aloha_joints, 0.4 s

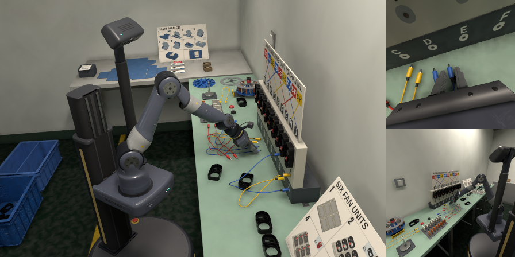R joints -51 38 89 -38 15 48, 463 435 16, 53 39 -75, 59 -80 0, 23. Torso joints 355. Base. Camera 1049 -874 956, -51 70 -49, 83 56 -6
[-0.883, 0.669, 1.562, -0.663, 0.263, 0.834, 0.21, 0.355, 0.000, 0.000, 0.000]

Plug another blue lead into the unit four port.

[-0.884, 0.671, 1.564, -0.674, 0.261, 0.846, 0.00, 0.355, 0.000, 0.000, 0.000]
